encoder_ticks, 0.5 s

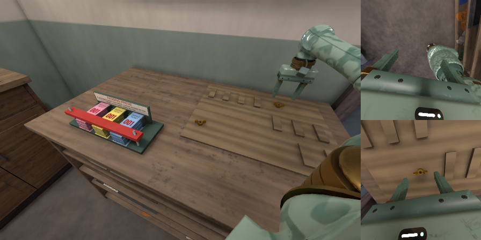R joints 100 96 -74 67 129 -125 -110, 342 -720 72, -1 -1 -100, 82 57 -1, 66. L joints -33 76 64 139 147 -136 89, 320 403 58, 0 0 -100, 0 -100 0, 110. Torso joints 196. Base. Head -37 41. Camera 199 -50 385, 60 -45 -66, -60 -80 0
3183,3143,1209,2816,3520,628,794,66,1674,2916,2777,3628,3719,499,3065,110,196,0,0,2048,1629,2520

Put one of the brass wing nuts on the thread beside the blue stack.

3157,3148,1173,2816,3502,707,791,62,1674,2916,2777,3628,3719,499,3065,110,196,0,0,2048,1629,2520
